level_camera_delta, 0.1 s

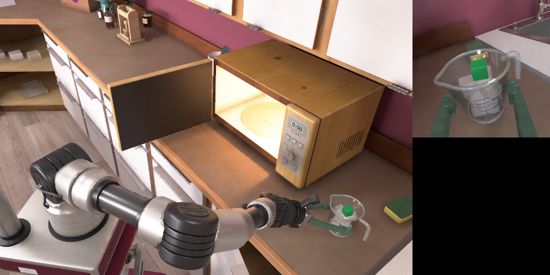R 401 830 685, 88 42 24, 26 0 -97, 82. Camera 885, 0 61 79, 100 0 0

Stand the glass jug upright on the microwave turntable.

R499500498499500500491
